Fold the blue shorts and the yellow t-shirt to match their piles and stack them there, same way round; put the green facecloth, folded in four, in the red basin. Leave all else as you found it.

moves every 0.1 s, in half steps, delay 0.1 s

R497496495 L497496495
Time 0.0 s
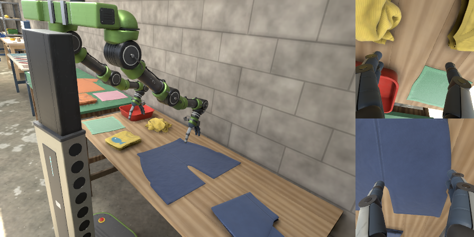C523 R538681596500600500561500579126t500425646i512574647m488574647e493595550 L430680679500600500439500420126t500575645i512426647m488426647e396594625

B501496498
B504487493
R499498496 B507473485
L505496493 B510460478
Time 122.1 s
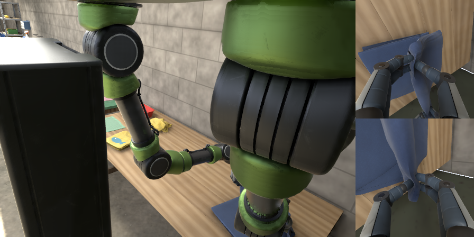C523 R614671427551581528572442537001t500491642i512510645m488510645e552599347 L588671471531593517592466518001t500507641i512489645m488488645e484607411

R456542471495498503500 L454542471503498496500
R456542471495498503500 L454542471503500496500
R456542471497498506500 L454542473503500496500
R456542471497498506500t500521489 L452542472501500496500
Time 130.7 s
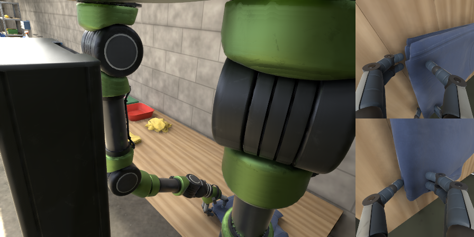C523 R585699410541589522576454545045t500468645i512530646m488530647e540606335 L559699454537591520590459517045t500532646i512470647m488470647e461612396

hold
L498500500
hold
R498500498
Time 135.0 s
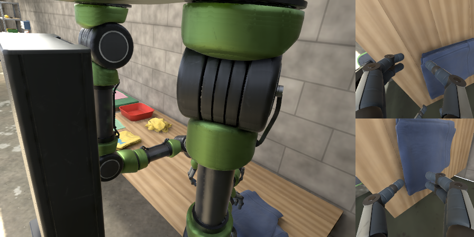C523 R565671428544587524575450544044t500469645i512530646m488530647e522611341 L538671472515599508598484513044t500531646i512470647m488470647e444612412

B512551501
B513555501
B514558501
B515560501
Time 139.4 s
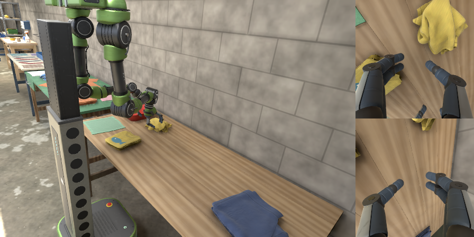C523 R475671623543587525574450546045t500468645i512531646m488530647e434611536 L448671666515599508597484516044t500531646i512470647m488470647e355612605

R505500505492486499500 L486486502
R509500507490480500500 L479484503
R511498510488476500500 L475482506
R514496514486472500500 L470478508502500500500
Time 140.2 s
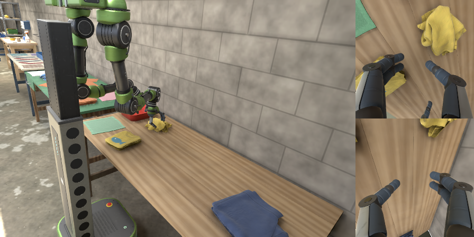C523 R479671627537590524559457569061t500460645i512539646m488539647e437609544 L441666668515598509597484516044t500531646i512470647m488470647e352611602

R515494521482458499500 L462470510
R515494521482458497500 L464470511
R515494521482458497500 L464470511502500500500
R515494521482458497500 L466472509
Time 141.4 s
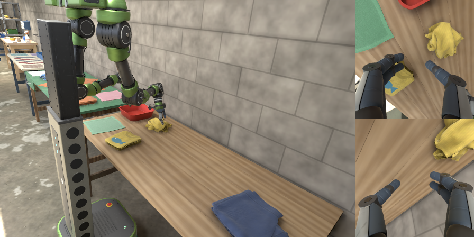C523 R485669637525595519498481598061t500460645i512539646m488539647e443603562 L426654673514598511598484515044t500531646i512470647m488470647e350610595

R511492520486454498500 L477476505
R511492520486454498500 L477476503502500502500
R511492520486454498500 L479478503
R511490522486454498500 L480478501
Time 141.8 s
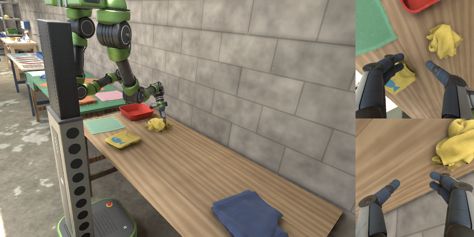C523 R487668641521596518474488596061t500460645i512539646m488539647e444601566 L422650674514598511598485515044t500531646i512470647m488470647e350610594

R509490520486454496500 L482480501
R509490520486454496500 L482480499
R509490520486454496500 L482480499
R507490521486454498500 L482480499
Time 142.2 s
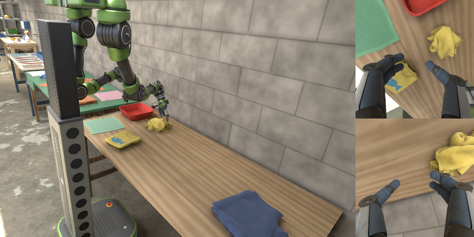C523 R489667644518597515451495587061t500460645i512539646m488539647e444599569 L420647675513598511598485515044t500531646i512470647m488470647e350610593

R507490521488452498500 L482480501
R506488523488452498500 L484480501
R507486521488452498500 L484480500
R507486521488452498500 L484480500
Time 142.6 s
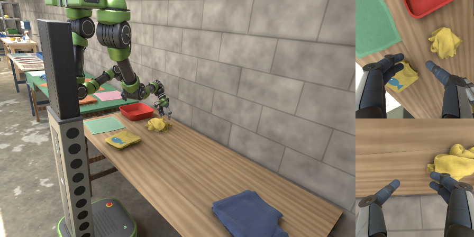C523 R490665648515598513431501572061t500460645i512539646m488539647e444597571 L417644675513598511598485515044t500531646i512470647m488470647e350610593

R505486521490452500500 L484480500
R505484521490452500500 L484482500
R505484523490452500500 L484482500
R505484523490450500500 L484482500
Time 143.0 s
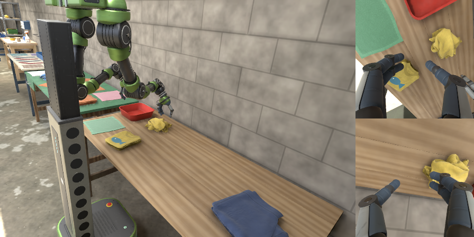C523 R491663651512599510415505552061t500460645i512539646m488539647e444597573 L415642676513598511598485515044t500531646i512470647m488470647e351610592

R505484523490450498500 L486482500
R505482523492450499500 L486484498
R505482523492450501500 L486484498
R503480523492450501500 L486484498
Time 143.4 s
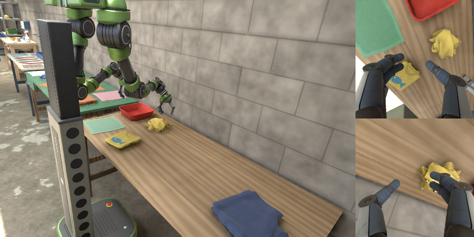C523 R491662655510599508405507531061t500460645i512539646m488539647e444596574 L413639676513598511598485515044t500531646i512470647m488470647e351610592

R503480523492450501500 L486482498
R502480525494450501500 L488484498
R502480525494450501500 L488484498
R502480525493450503500 L488484498
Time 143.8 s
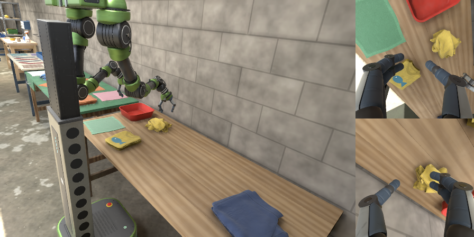C523 R492659659508600506400508504061t500460645i512539646m488539647e445596574 L411637676513598511598485515044t500531646i512470647m488470647e352610591

R500480524494450501500 L490484498
R500478524495450503500 L490486498
R500478524496450501500 L490486496
R500478524495448503500 L490486496
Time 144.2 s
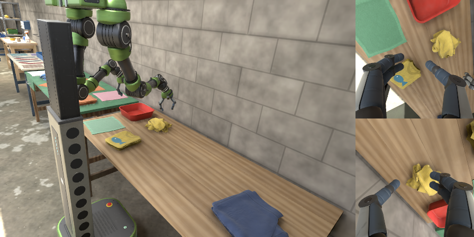C523 R492656664505600504403506474061t500460645i512539646m488539647e445595575 L409635676513598511598485515044t500531646i512470647m488470647e352610591

R501478522495448503500 L492486497
R499478522495450503500 L492488497
R499478522495452503500 L494488497
R497480522498456502500 L494490497
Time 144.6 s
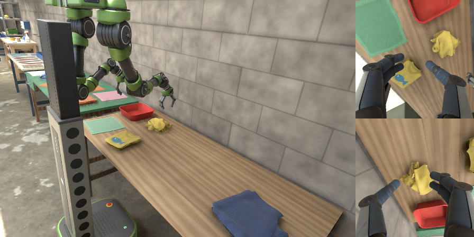C523 R492653667502600502414503449061t500460645i512539646m488539647e447594575 L408633676513598511598485515044t500531646i512470647m488470647e353610591

R497482518498460502500 L497492495
R498484514498466502500 L497494495
R498484512500472502500 L497494495
R499488508500478502500
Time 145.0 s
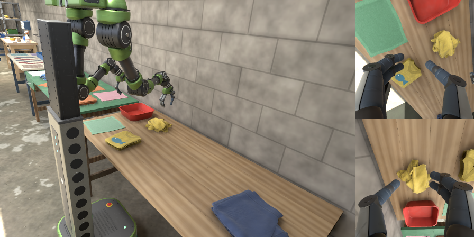C523 R491650671501600500426501432061t500460645i512539646m488539647e448593577 L407632676513598511598485515044t500531646i512470647m488470647e353610591

R499490506500484502500
L498496498
R500496500500494500500
hold
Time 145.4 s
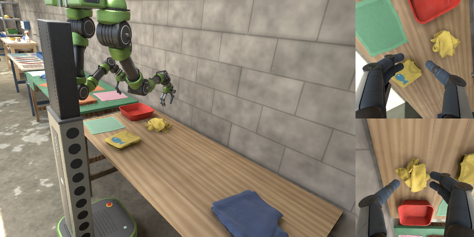C523 R491649672500600500432500426061t500460645i512539646m488539647e449592578 L407632676513598511598485515044t500531646i512470647m488470647e353610591

L501498496
hold
hold
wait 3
R499498496 L501498496
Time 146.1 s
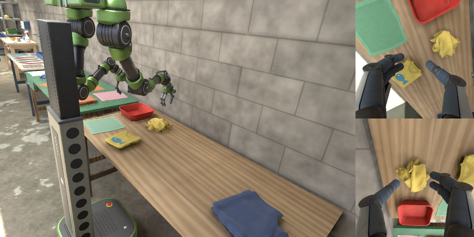C523 R491649672501600500433500426061t500460645i512539646m488539647e449592578 L407631676513598511598485515044t500531646i512470647m488470647e353610591

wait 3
L499500496
R501504496e502504502 L499506496e502506502
R501516496e502516502 L499516496e502518502
R501532496e502532502 L498530498e501534504
R499546496e502544502 L500546498e501548504
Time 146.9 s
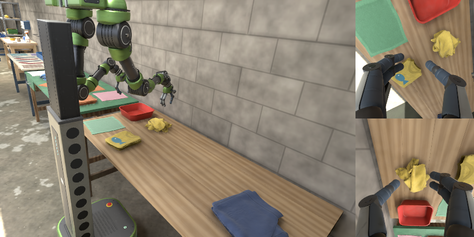C523 R491649672501600500433500426061t500460645i512539646m488539647e449593577 L407632675513598511598485515044t500531646i512470647m488470647e353611591

R498560498e502552502 L500560498e500554500
R498566498e502556502 L500568498e500556498
R498566498e502556502 L499566496e500558500
R500560498e502556502 L499562496e500560500
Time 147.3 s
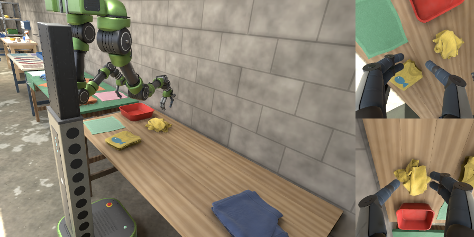C523 R491658672500600500433500426061t500460645i512539646m488539647e449600577 L407641676513598511598485515044t500531646i512470647m488470647e353618591

R500558498e502558502 L499558496e502560502
R500558498e502558502 L499558496e501560504
R501558496e502558502 L500558498e501560504
R499558496e502558502 L500558498e501560504
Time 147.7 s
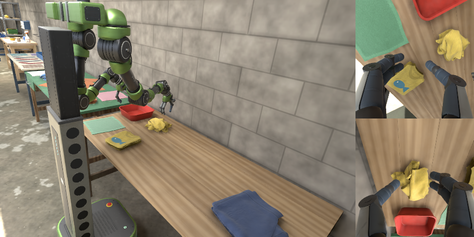C523 R491668672501600500433500426061t500460645i512539646m488539647e449609577 L407650675513598511598485515044t500531646i512470647m488470647e353627591

R499558496e502558502 L500558498e501560504
R498556498e502558502 L498556498e502560502
R498556498e502558502 L499558496e502560502
R500556498e502558502 L499556496e502560502
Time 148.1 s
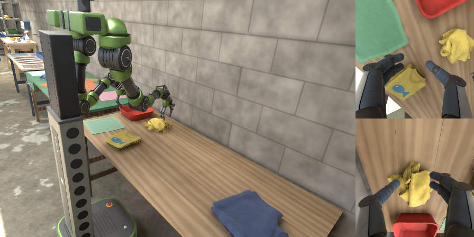C523 R491677672500600500433500426061t500460645i512539646m488539647e449619577 L407660676513598511598485515044t500531646i512470647m488470647e353636591

R500556498e502558502 L501556496e501560504
R500556498e502558502 L500556498e501560504
R500552498e502558502 L500554498e503560505
R498544498e502556502 L498544498e503560509
